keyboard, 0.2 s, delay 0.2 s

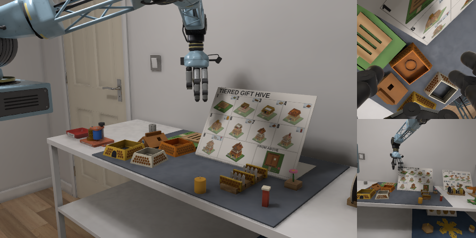R 73 193 1340, 1 100 -5, -4 -5 -100, 95, tips 0 -60 176, 30 71 178, 0 58 178, -30 -25 119. Camera 443, 0 22 98, 100 2 0

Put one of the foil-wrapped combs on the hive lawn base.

> d20 f6 s41 q8 l1
